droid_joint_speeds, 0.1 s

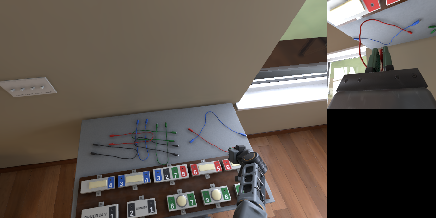R joints 43 2 117 33 37 -56, 427 -255 161, 55 -7 -83, 14 99 1, 11. Torso joints 405. Base. Camera 190 156 1003, 54 -11 -84, -16 -99 2

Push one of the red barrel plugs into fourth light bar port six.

[0.14, 0.27, 0.24, 0.25, -0.18, -0.53, 1.00, 0.000, 0.000, 0.000, 0.00]
